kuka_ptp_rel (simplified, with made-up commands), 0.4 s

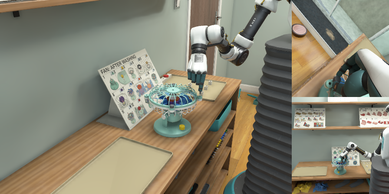R joints 11 19 115 38 -90 -21, 457 -246 202, -1 0 -100, 82 57 -1, 4, tips 16 33 124, 16 59 125, 6 45 63, -10 43 56, -22 42 51. Torso joints 455. Base. Camera 1330 347 627, -63 -66 -41, -72 69 -2

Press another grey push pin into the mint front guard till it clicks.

PTP_REL {A1 -0.35, A2 -0.32, A3 -0.49, A4 -0.34, A5 0.63, A6 -0.53}
GRIP(0.0)
